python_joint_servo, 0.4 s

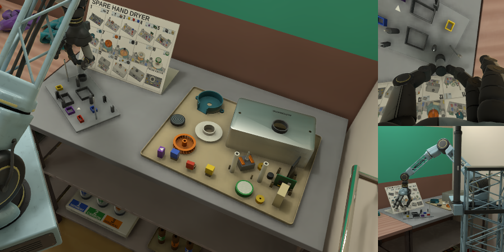R joints -36 48 36 96 -34 47 -33, 402 626 944, -2 3 -100, -49 87 3, 21, tips 0 -23 175, 30 98 176, 0 21 178, -30 98 176. Torso joints 553. Base. Camera 196 -561 1823, 37 59 -72, 89 -44 9
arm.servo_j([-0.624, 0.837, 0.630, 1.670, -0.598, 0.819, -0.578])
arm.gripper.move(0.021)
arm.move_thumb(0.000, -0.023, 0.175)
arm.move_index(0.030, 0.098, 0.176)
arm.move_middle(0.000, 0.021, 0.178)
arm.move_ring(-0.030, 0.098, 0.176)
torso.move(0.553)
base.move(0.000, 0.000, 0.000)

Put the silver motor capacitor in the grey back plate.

arm.servo_j([-0.630, 0.851, 0.618, 1.678, -0.610, 0.790, -0.570])
arm.gripper.move(0.006)
arm.move_thumb(0.000, -0.016, 0.173)
arm.move_middle(0.000, 0.010, 0.173)
